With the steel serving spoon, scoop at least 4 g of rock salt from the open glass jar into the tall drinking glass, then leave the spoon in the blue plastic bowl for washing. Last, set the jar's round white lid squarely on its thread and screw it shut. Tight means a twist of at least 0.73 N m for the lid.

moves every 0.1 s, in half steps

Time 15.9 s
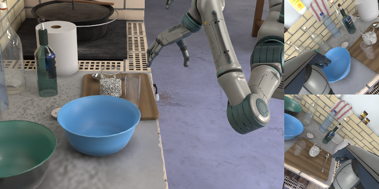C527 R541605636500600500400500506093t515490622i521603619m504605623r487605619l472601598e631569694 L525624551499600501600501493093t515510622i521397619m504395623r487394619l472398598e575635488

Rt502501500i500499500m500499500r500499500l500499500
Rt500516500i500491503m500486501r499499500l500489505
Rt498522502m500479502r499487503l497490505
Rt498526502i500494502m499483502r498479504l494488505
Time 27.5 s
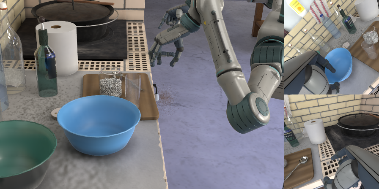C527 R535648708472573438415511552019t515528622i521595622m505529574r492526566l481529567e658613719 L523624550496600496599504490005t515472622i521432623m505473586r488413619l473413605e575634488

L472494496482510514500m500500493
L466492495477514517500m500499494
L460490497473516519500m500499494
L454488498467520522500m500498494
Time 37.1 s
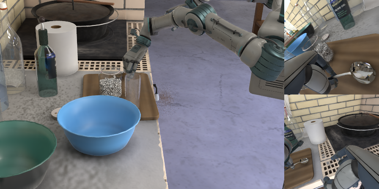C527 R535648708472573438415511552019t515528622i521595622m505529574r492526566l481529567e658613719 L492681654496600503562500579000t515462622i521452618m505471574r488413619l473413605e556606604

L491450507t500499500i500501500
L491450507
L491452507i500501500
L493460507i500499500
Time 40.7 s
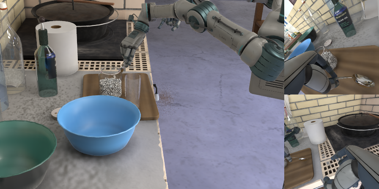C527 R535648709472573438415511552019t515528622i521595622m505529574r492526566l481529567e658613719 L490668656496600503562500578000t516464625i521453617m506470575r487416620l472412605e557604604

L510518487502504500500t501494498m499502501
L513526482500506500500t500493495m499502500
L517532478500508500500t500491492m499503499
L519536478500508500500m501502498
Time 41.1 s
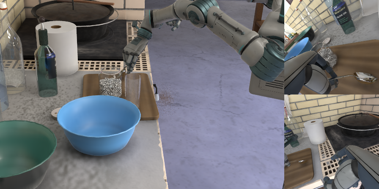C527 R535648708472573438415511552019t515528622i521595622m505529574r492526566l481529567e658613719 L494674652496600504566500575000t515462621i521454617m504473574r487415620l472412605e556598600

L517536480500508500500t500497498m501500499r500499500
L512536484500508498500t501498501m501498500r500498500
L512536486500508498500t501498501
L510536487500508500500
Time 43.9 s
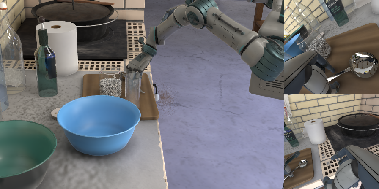C527 R535648708472574438415511552019t515528622i521595622m505529574r492526566l481529567e658613719 L498690650497600504573500569005t515471622i521431624m505471573r487414620l472412605e555599600

Lt503504500
Lt503505500
Lt501505501
Lt499504501
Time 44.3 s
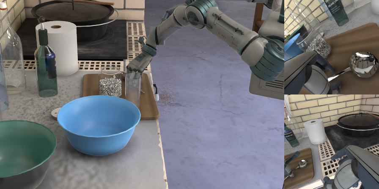C527 R535648708472573438415511552019t515528622i521595622m505529574r492526566l481529567e658613719 L498690650497600504573500569008t517474622i521431624m505471573r487414620l472412605e555599600

Lt497502502
Lt495500502
Lt494502500i500510498
Lt495495499i500518496
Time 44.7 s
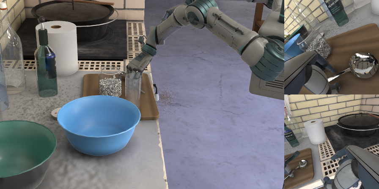C527 R535648708472573438415511552019t515528622i521595622m505529574r492526566l481529567e658613719 L498689650497600504573500569007t515474623i521433623m505471573r487414620l472412605e555599599

Lt496481497i500518495
Lt497479497i500512496
Lt500484498
Lt502489499i499507498
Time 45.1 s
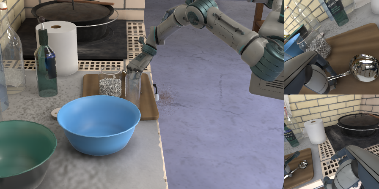C527 R536648708472573438415511552019t515528622i521595622m505529574r492526566l481529567e658613719 L498689650497600504573499569000t511462622i521449619m505470573r487414620l472412605e555599599

Lt505492499i499509497
Lt507492499i499511496
Lt509492498i499511495
Lt509492498i499507497
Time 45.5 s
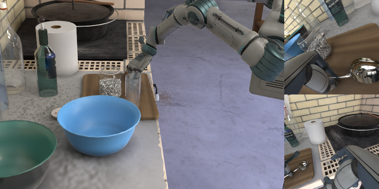C527 R536648708472573438415511552019t515528622i521595622m505529574r492526566l481529567e658613719 L498689650497600504573500569000t513463623i519453618m505470574r487414620l472412605e555598599

Lt510492497i501498500
Li502492502m500501500
Lt507493498i503492502
Lt502495499i503496500
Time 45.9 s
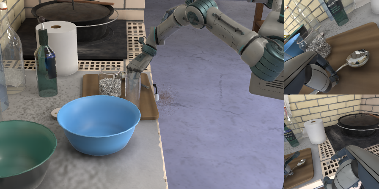C527 R535648709472573438415511552019t515528622i521595622m505529574r492526566l481529567e658613719 L498690650497600504573500569000t521457622i522445620m505471574r487414620l472412605e555599599

Lt497496499i501503499
Lt494496499i499507498
L498498500t491496498i498507498
L498488502t495497498
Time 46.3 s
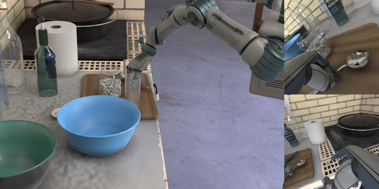C527 R535648708472573438415511552019t515528622i521595622m505529574r492526566l481529567e658613719 L498690650497600504573500569000t517457622i522446620m505471574r487414620l472412605e555599600

L495474505t498496498
L493458507t500496499
L493452507
L493450507e499486492
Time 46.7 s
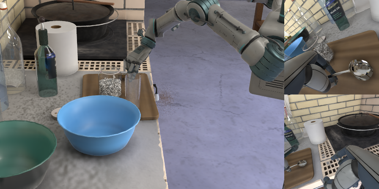C527 R535648708472573438415511552019t515528622i521595622m505529574r492526566l481529567e658613719 L496681651497600504573500569000t516458622i522447620m505471574r487414620l472412605e556596599

L493450509
L491450509
L493454507
L495464505i499506498
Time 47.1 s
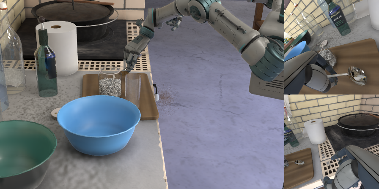C527 R535648709472573438415511552019t515528622i521595622m505529574r492526566l481529567e658613719 L495670653497600504573500569000t516458622i522447620m505471574r487414620l472412605e557593598

L495474505i499505498m502501501
L497488504m503501501
hold
Lm502501501
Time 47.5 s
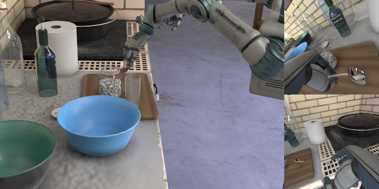C527 R535648709472573438415511552019t515528622i521595622m505529574r492526566l481529567e658613719 L494668653497600504573500569000t517458622i521447620m506471574r487414620l472412605e557592598

hold
Lm501500501r501511500l500510503
Lr499514501l498518503
Lm500499501r499520497l498518503
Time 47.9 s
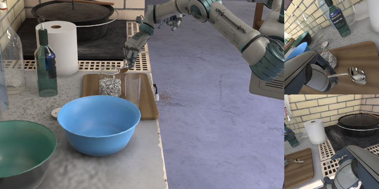C527 R535648708472573438415511552019t515528622i521595622m505529574r492526566l481529567e658613719 L494668653497600504573500569000t517458623i521447620m506471574r487425620l471425608e557592598

Lr500520496l500518500
Lm499499501r502519494l504517498
Lr502518493l505516497
Lm500500501r502517491l506515495
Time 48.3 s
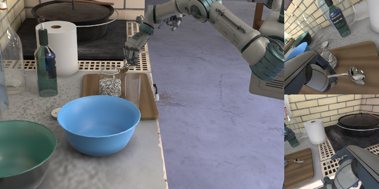C527 R535648708472573438415511552019t515528622i521595622m505529574r492526566l481529567e658613719 L494668653497600504573500569000t516458622i521447620m505470574r488449613l474446606e557592598

Lm501501501r502516490l506515494
Li500505499m502502501r502515488l505512494
Lr502514487l504508495
Li499506498m502502501r502512486l503504496
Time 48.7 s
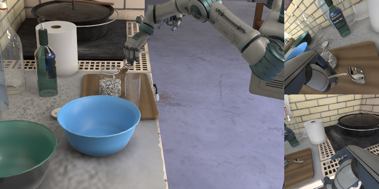C527 R535648708472573438415511552019t515528622i521595622m505529574r492526566l481529567e658613719 L494668653497600504573500569000t517459623i522447620m506472574r491469598l479461599e557592598

Li499510496m502501501r502510487l503503496
Lt498495498i499509496m502500501r501507487l503503496
Lt499494498i499509496m501498501r501508485l502503496
Lm501497502r501508484l502503496
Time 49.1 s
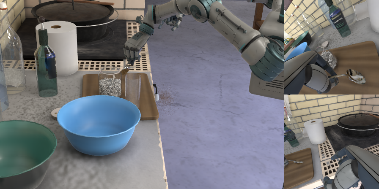C527 R535648708472573438415511552019t515528622i521595622m505529574r492526566l481529567e658613719 L494668653497600504573500569000t516460623i520450619m506472573r492476587l481464594e557592598

L500498500i499509496m500497503r501507484l502503496
L500492500i500504498m499497504r500505486l502502495
L500480500498506500500i501502499m498498505l502502496
L500460500496512499500m498500507l502502495
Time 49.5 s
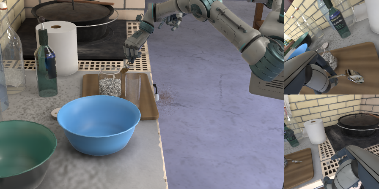C527 R535648709472573438415511552019t515528622i521595622m505529574r492526566l481529567e658613719 L494665653497600503575500566000t515460623i521449619m505469572r491479581l481467590e557591598

L500432500494522499500l502502495e503468478
L500408500492528499500m499502506l502502495e504460470
L498398498490532499500e508456469
L495402491490534499500e507458465
